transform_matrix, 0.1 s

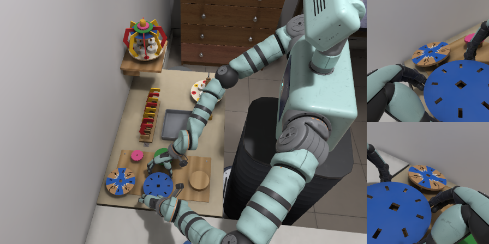R 460 233 46, -3 42 -91, 100 8 0, 72, tips 12 -3 104, 17 82 105, 3 82 106. L 449 333 45, 5 -42 -91, -99 -13 0, 73, tips 12 4 104, 17 -82 105, 4 -82 106. Base. Camera 243 674 1082, 15 -56 -81, -97 -25 0
right matrix: -0.076 0.997 -0.034 0.460 0.903 0.083 0.421 0.233 0.422 0.002 -0.906 0.046; gripper: 0.072; thumb: 0.012 -0.003 0.104; index: 0.017 0.082 0.105; middle: 0.003 0.082 0.106
left matrix: 0.113 -0.992 0.054 0.449 -0.899 -0.125 -0.419 0.333 0.423 -0.002 -0.906 0.045; gripper: 0.073; thumb: 0.012 0.004 0.104; index: 0.017 -0.082 0.105; middle: 0.004 -0.082 0.106
base: 0.000 0.000 0.000

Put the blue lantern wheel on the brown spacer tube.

right matrix: -0.084 0.996 -0.038 0.454 0.903 0.092 0.420 0.209 0.422 0.000 -0.907 0.071; gripper: 0.070; thumb: 0.014 -0.001 0.105; index: 0.018 0.081 0.106
left matrix: 0.121 -0.991 0.056 0.442 -0.897 -0.133 -0.421 0.308 0.425 0.000 -0.905 0.070; gripper: 0.071; thumb: 0.013 0.003 0.105; index: 0.018 -0.080 0.105
